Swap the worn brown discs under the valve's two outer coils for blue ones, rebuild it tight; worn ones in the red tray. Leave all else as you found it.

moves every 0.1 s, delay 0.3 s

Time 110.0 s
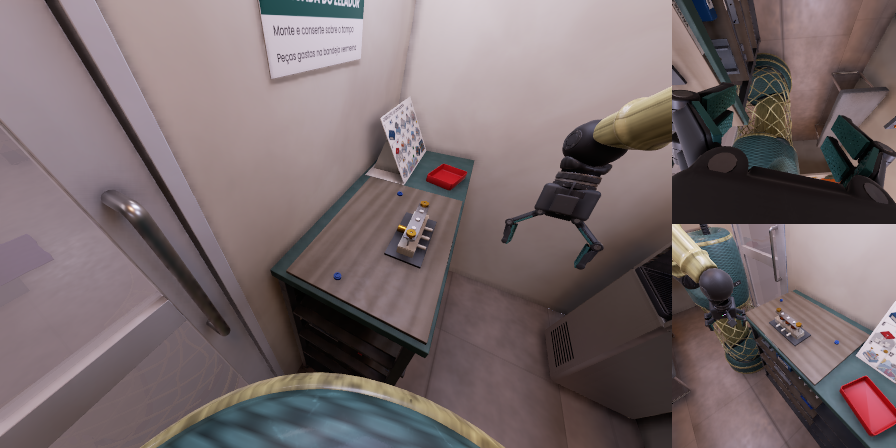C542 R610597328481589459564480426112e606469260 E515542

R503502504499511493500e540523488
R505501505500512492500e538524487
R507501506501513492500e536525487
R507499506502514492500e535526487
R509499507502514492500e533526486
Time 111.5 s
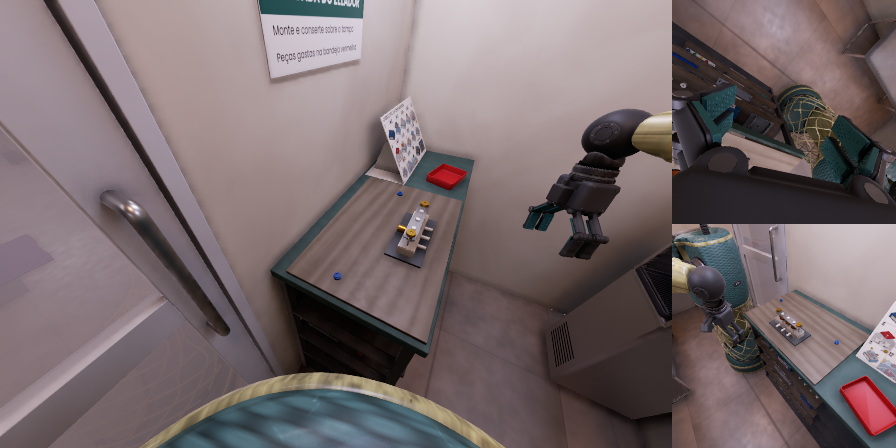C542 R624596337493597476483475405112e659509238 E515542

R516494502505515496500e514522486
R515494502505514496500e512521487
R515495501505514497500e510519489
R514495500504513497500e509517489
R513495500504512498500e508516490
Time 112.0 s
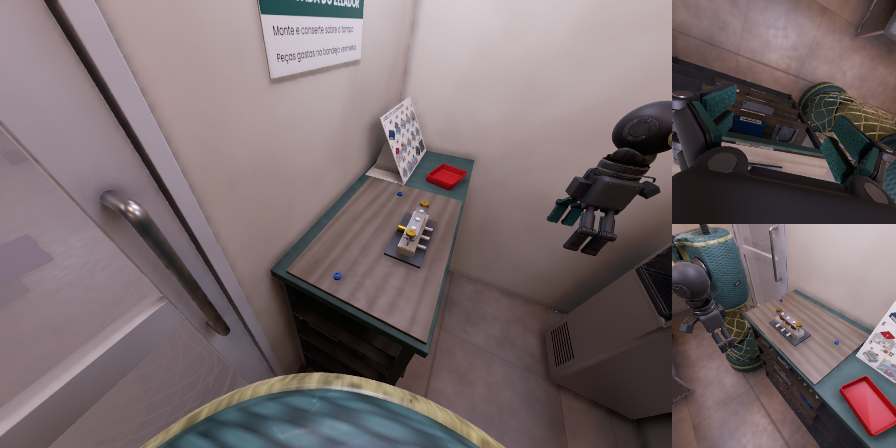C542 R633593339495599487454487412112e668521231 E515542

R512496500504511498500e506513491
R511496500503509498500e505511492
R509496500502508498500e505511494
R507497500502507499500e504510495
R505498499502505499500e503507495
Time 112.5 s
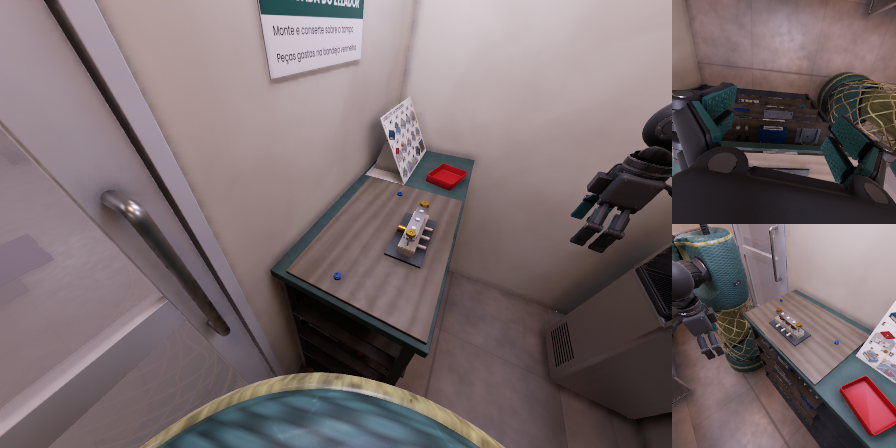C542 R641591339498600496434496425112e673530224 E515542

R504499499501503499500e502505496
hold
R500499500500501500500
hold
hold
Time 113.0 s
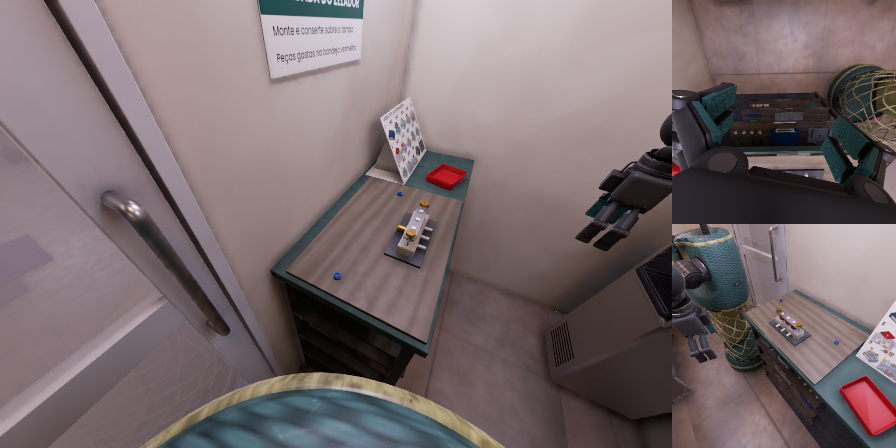C542 R645589339500600500425500433112e674535222 E515542

hold
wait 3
R498499500
hold
hold
hold
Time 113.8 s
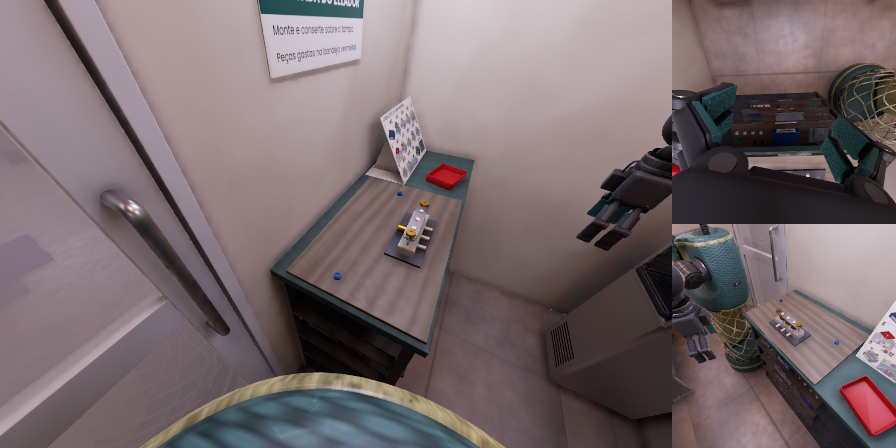C542 R645589338500600500425500434112e674535222 E515542

E493500
E472498
E440496
E406493
E380491
E369490
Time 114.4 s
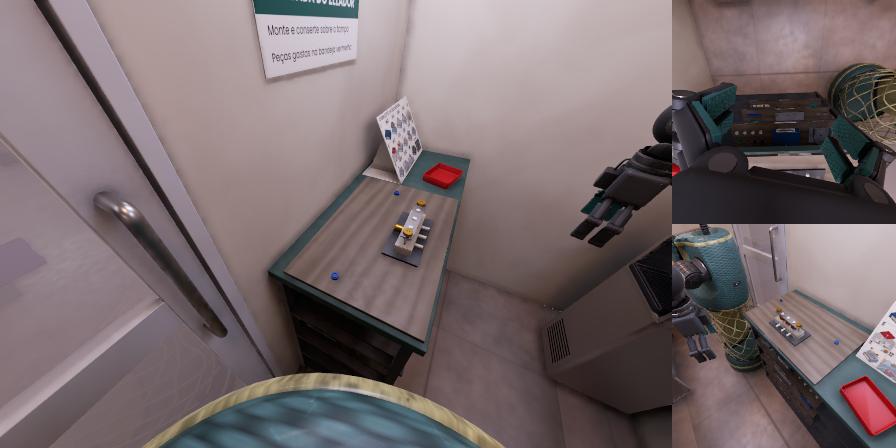C542 R641589343500600500427500432112e674535227 E513541

E375491
E399493
E434495
hold
hold
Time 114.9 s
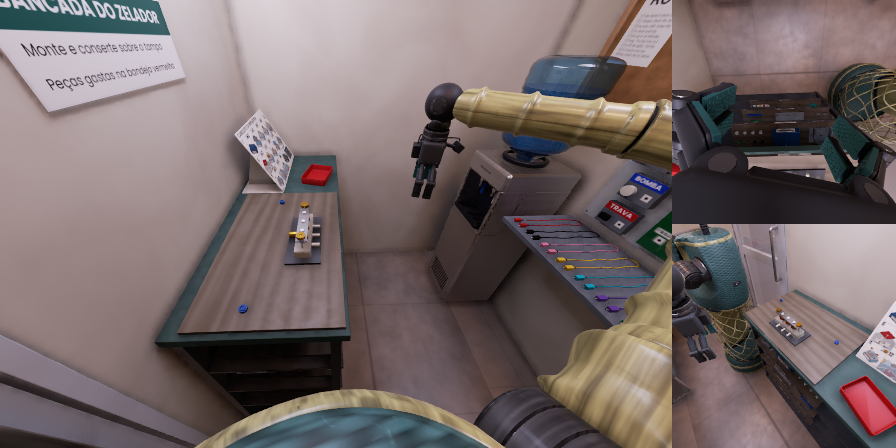C540 R553590403500600500477500403112e645536325 E479539

hold
hold
hold
hold
hold
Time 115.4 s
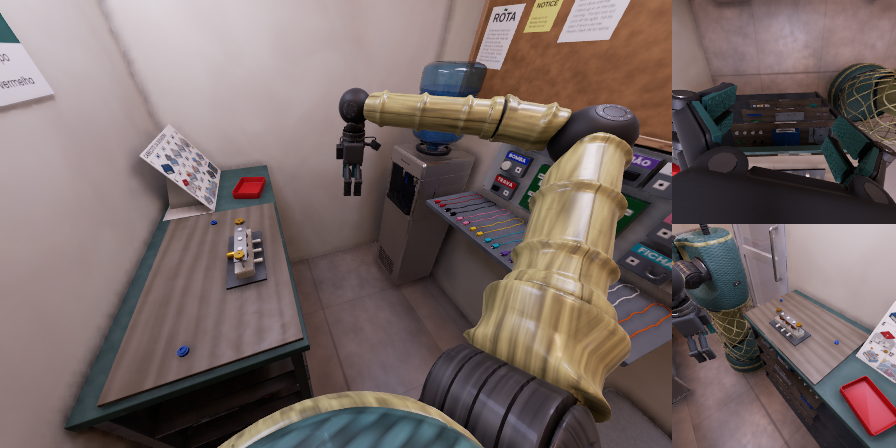C539 R512590411500600500500500400112e619536356 E466538

B500500506
B500500518
R498500500 B500500534
R496500500 B500500548
B500500558
B500500567
R499499499 B500500571
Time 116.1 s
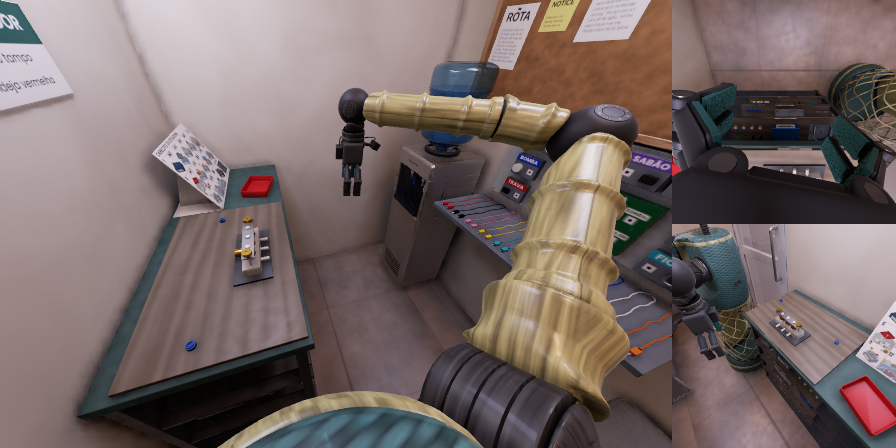C538 R511590411500600500500500400112e618536356 E466538

R498500499500499500500 B500500573
B500500569
R500499499 B500500564
B500500554
B500500542
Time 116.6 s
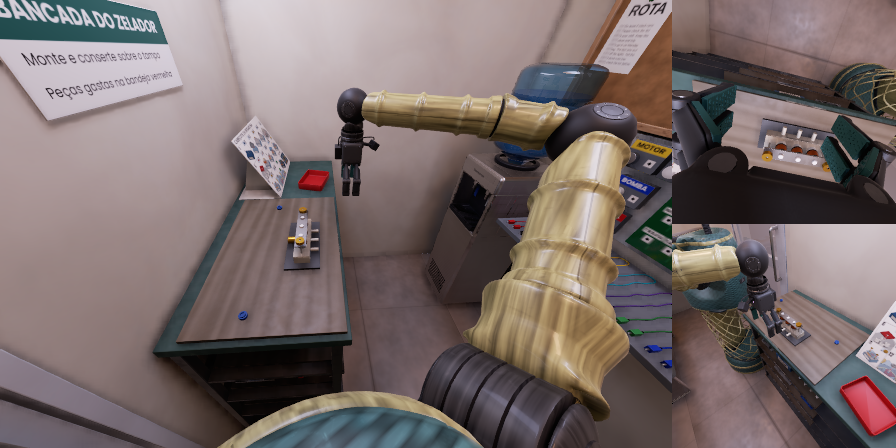C539 R511590411500600500500500400112e618536356 E466538

R501499499 B500500528
R502499499 B500500513
R503499499
hold
R500500500500501500500
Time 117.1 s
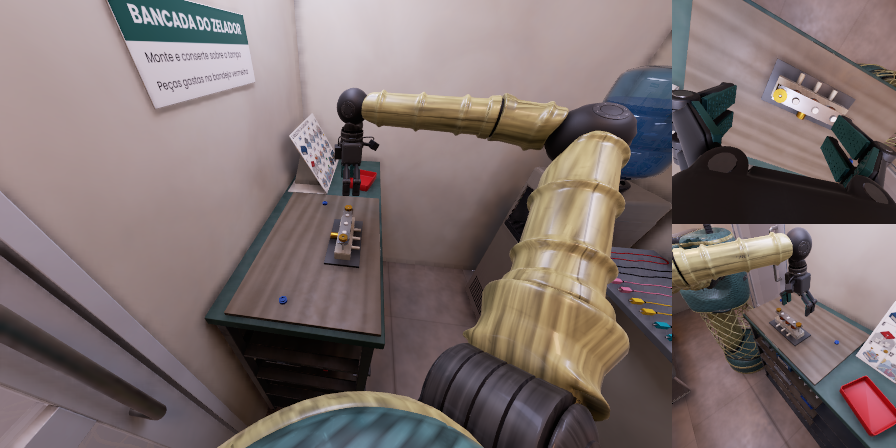C539 R511590411500600500501500400112e618536356 E466538

hold
hold
hold
R500494500500501500500
R499491500500503500460
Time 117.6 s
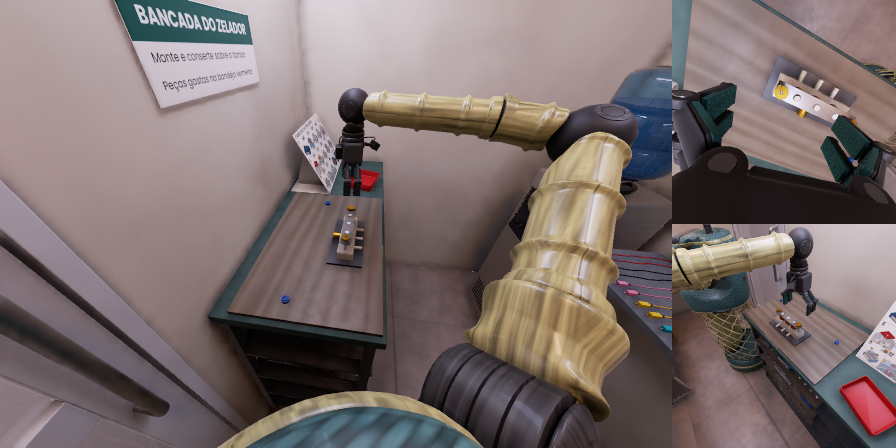C539 R512590411500600500500500400112e619536356 E466538

R499504500500506500460
R499521500500508500460
R500526501500508500460
R499520502501506500481
R499512500501503500500e501506502
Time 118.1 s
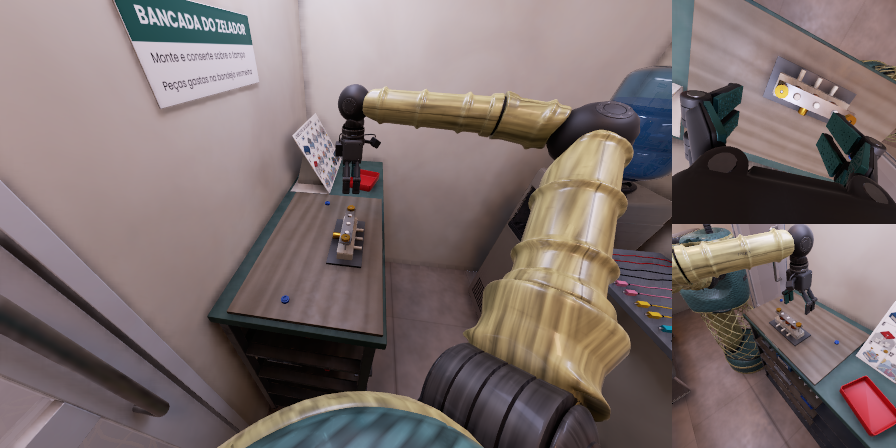C538 R511589411500600500495500400092e618535356 E466538

R499506499500501500500
R500503499
hold
hold
hold
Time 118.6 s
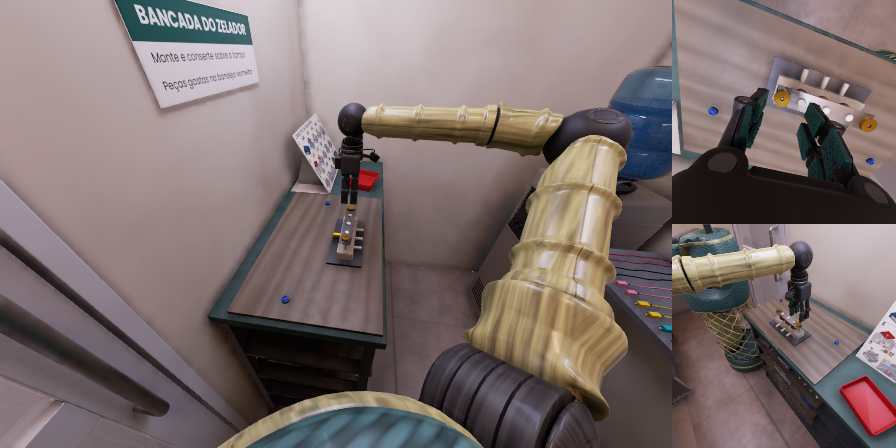C538 R511599412500600500486500401050e619538357 E466538

hold
R503505501500500500490
R506511503
R505516502
R502519501
R500516499
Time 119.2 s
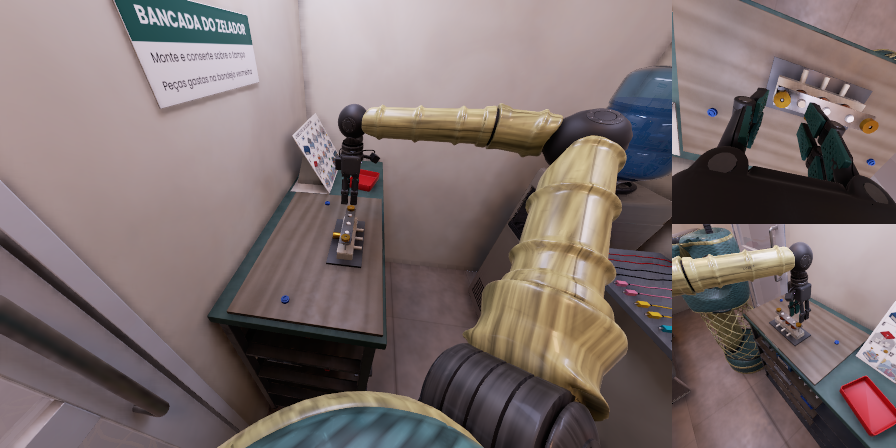C538 R512600412500600500486500401050e619539356 E466538

R499510499
R500506500
R500504500
R499502500
R499500499
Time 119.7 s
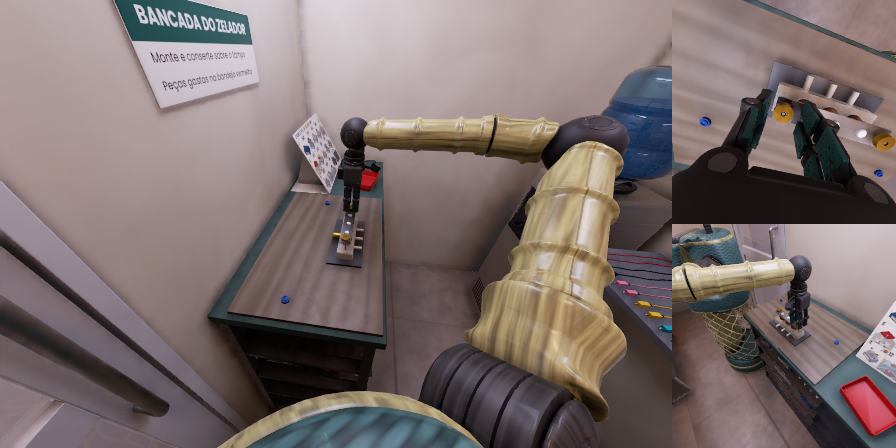C539 R513608412500600500486500401040e620541357 E466538

hold
R500499499501500500472
hold
hold
hold
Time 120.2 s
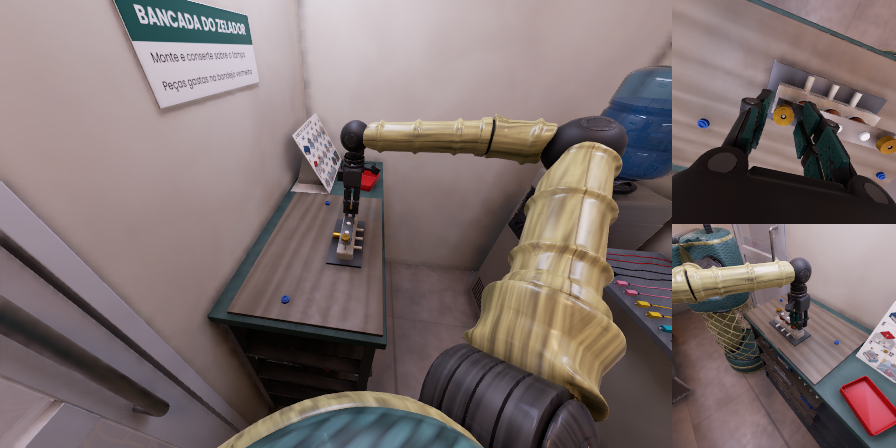C539 R513610412500600500486500401040e620542357 E466538

hold
hold
R500500499500488500500e501505501
R500500499500474500500
R500500499500461500500
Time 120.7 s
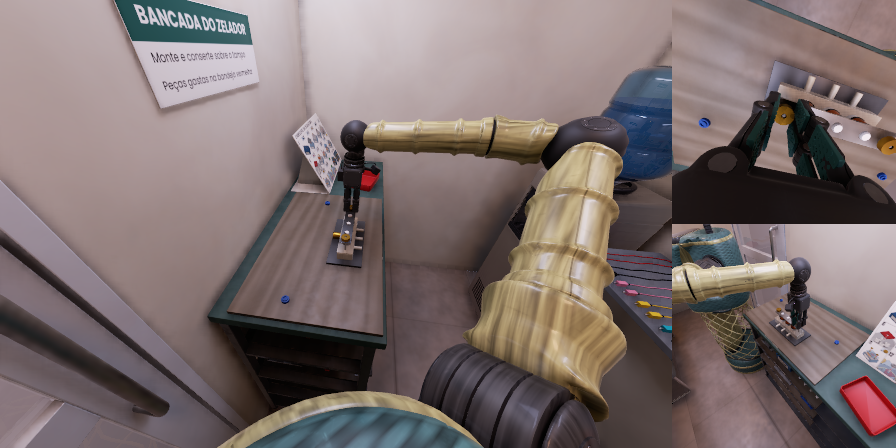C539 R513610413500600501486501401022e620542357 E466538

R500500499500453500500e502506501
R500500499500450500500
R500500499501449500500e501508502
R500500499501448500500
R500500499501448500500
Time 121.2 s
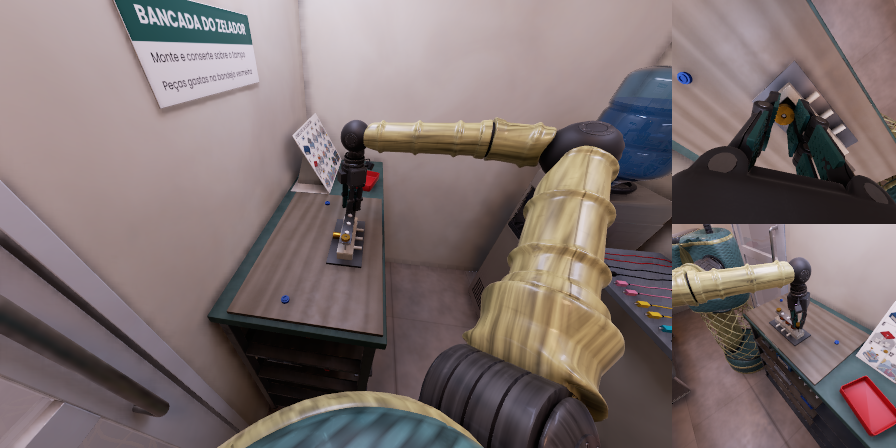C539 R513610413500600500545500411022e621544357 E466538

R500500499501449500500e501506501
R500500499501449500500
R500500499501449500500
R500500499501449500500e501506501
R500500499501449499500
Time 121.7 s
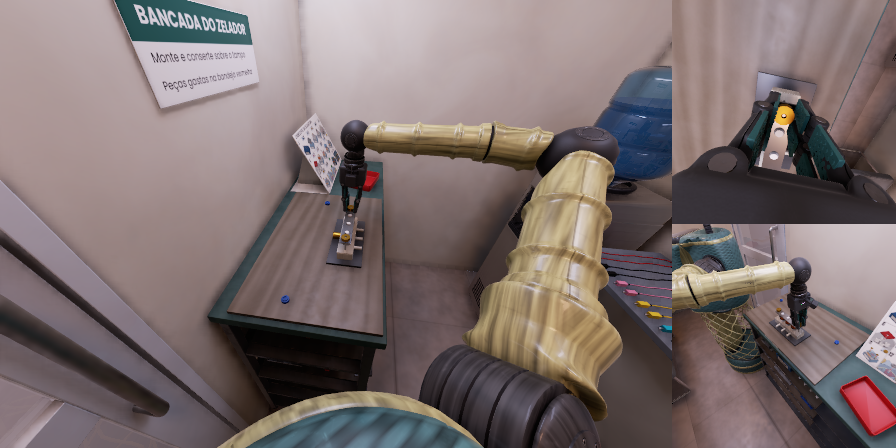C539 R513609413500600500599500485022e621546358 E466538

R500500499500448499500
R500500499500449499500e500505502
R500500499501449500500
R501500499501449500500
R501500499501449500500
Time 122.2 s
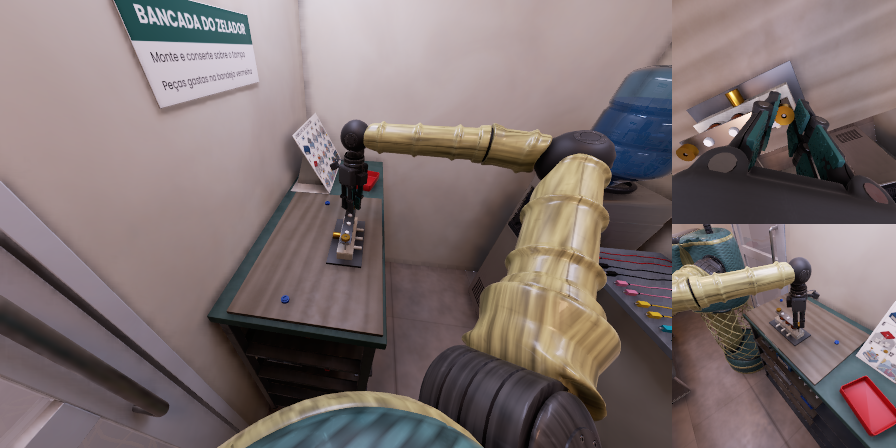C539 R513609413500600500570500572022e621548358 E466538

R500500499501449499500e500504501
R500500499501449499500
R500500499501449500500
R500500499501449500500
R501500499501449500500e501506501
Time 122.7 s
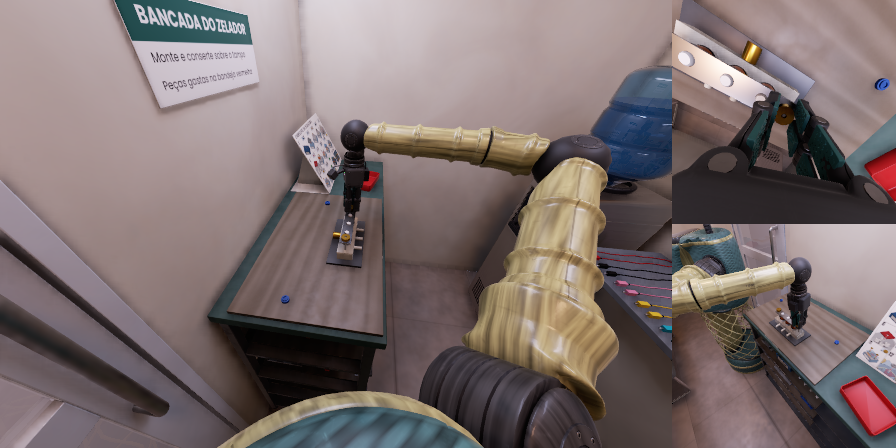C539 R513609413500600500482500598022e621550359 E466538

R501500499501449500500
R500500499501449500500
R500500500501450500500
R500500500501449500500e502505500
R500500500501449500500
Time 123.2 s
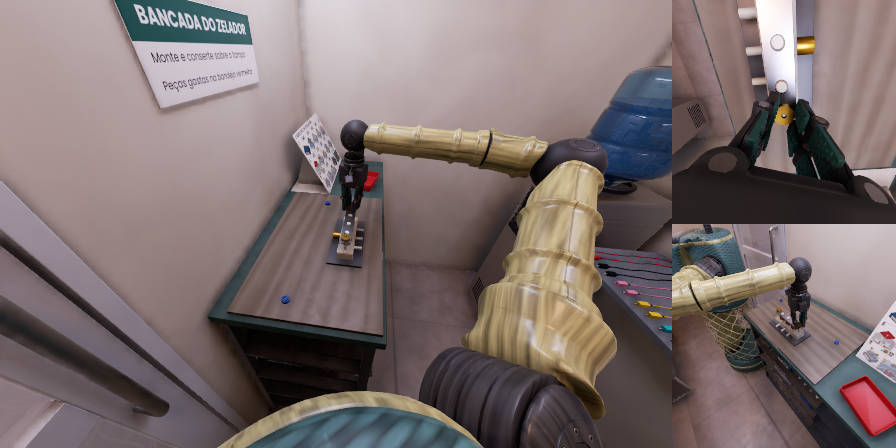C539 R513609412500600500410500543022e622552359 E466538

R501500499501449500500
R501500499501449500500
R501500500500452500500e500504501
R500500500500462500500
R500500500500474500500
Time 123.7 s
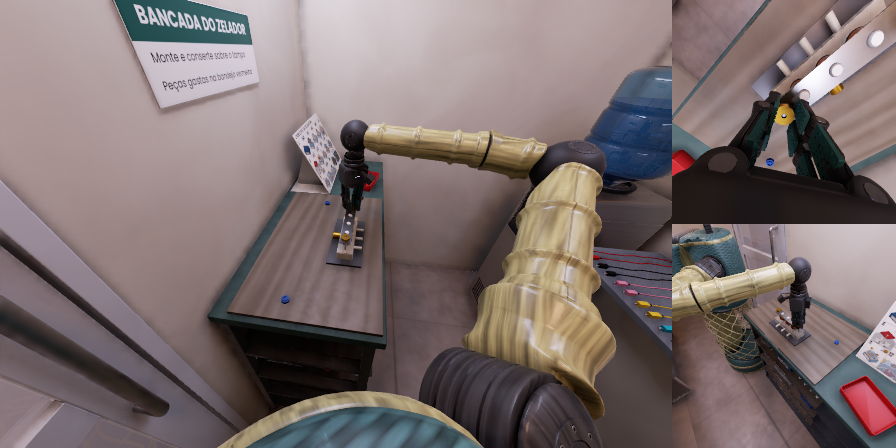C539 R513609412500600500412500452022e622553360 E466538

R500500499500487500500
R500500499500496500515
hold
R500499500
hold
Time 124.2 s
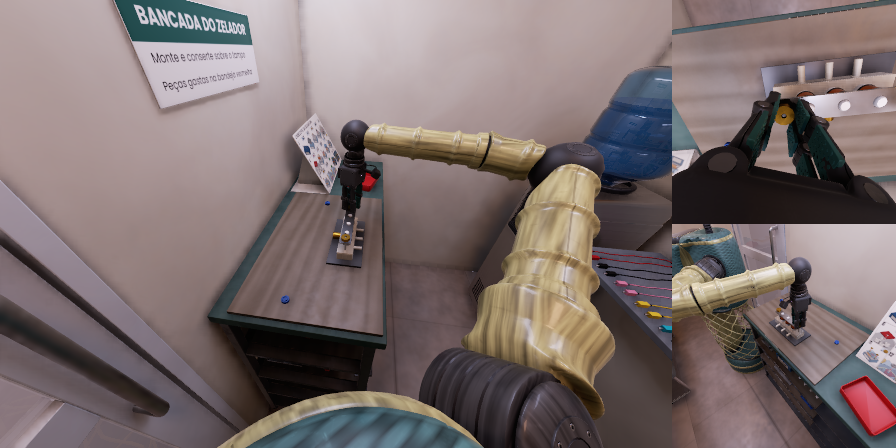C539 R513609413500600500447500415022e622555360 E466538

hold
R499500499
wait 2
R500499499
R500499499500506500500
R500499500500516500500
R500500500500529500500
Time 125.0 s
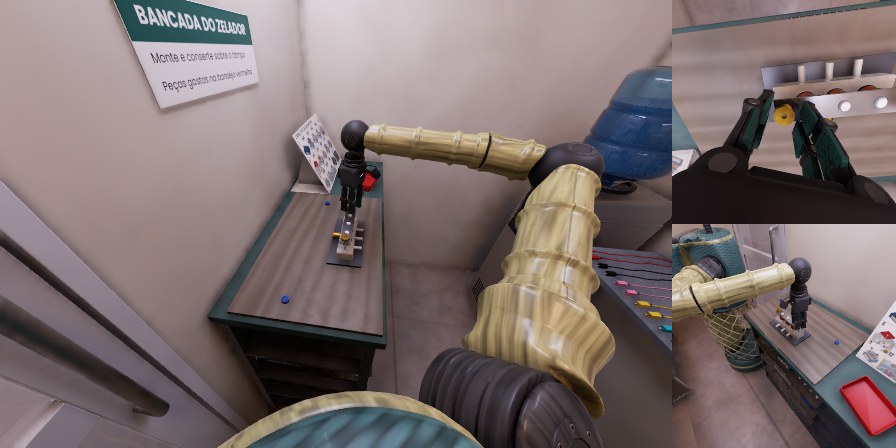C539 R513610413500600500447500415037e622555360 E466538

R499500499500542500500e500500500
R499499499500549500500
R500499500500552500500
R500499500499553500500
R499499499499553500500e499498500
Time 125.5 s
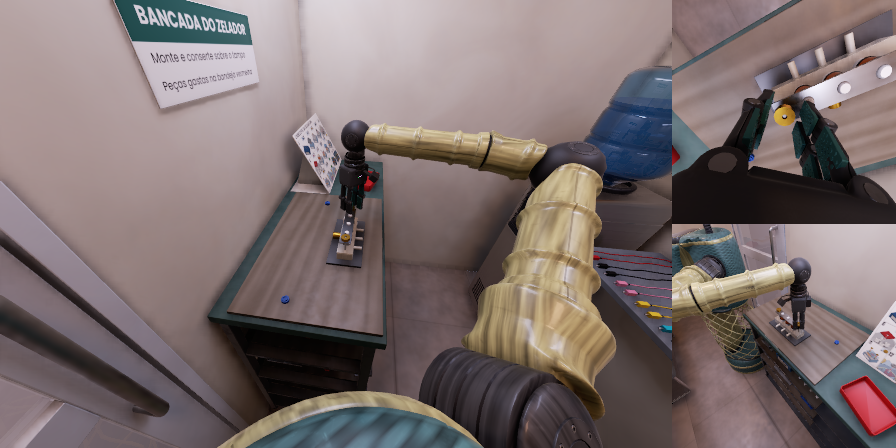C539 R513610413499600500418500443037e622554360 E466538

R499500499500553500500
R499500499500553500500
R499499499499552500500e499497500
R499499499499553500500
R500500500500553500500
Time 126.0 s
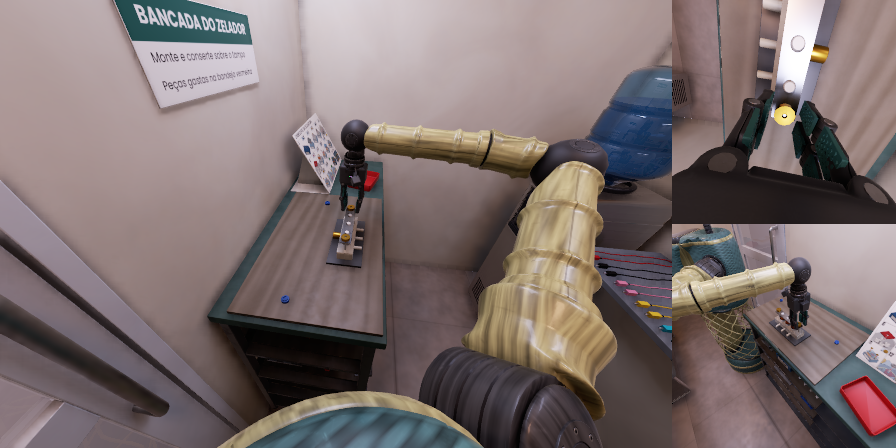C539 R513609413500600500407500536037e622552359 E466538

R500499500500553500500e499498500
R500499499499552500500
R500500499499553500500
R499500500500552500500e499497500
R499499499500552500500
